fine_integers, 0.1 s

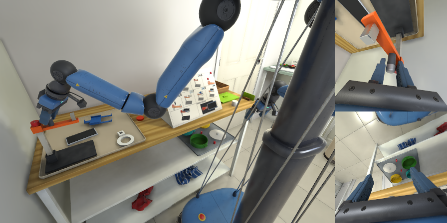R 226 -208 42, 35 0 -94, 0 100 0, 94. L 238 816 218, 19 55 -81, -95 32 0, 30. Base. Camera -391 513 538, 83 -24 -50, -29 -96 -1
22637,-20760,4203,-52,27802,15,9400,23754,81643,21826,-15087,21152,4857,3015,0,0,0

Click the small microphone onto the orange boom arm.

22644,-20802,4168,-51,27800,27,9400,23736,81541,21869,-15107,21167,4819,4896,6,4,1
